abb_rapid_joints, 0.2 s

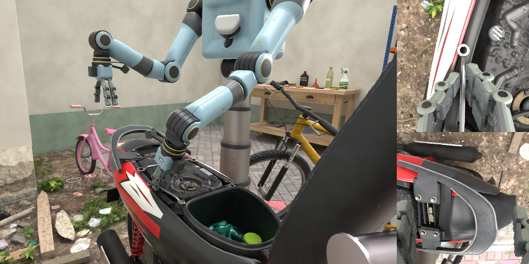R joints 29 0 86 0 -114 0, 514 -241 927, 0 0 -100, 0 -100 0, 104. L joints 35 -1 33 29 -69 86, 523 125 721, 1 -47 -88, -99 -10 4, 6. Torso joints 536. Camera 946 731 1057, -68 -70 -22, -72 69 3
T_ROB_R: MoveAbsJ [29.3,0.0,85.9,0.0,-114.5,0.0], vmax, fine, tool0;
T_ROB_R: g_MoveTo 104.0;
T_ROB_L: MoveAbsJ [35.0,-0.8,33.2,29.3,-69.4,85.8], vmax, fine, tool0;
T_ROB_L: g_MoveTo 6.1;
Set_torso [536.1];

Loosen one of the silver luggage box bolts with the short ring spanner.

T_ROB_R: MoveAbsJ [29.6,-0.1,85.1,-0.1,-114.2,0.0], vmax, fine, tool0;
T_ROB_L: MoveAbsJ [36.8,-0.5,30.2,30.3,-65.7,85.5], vmax, fine, tool0;
T_ROB_L: g_MoveTo 0.0;
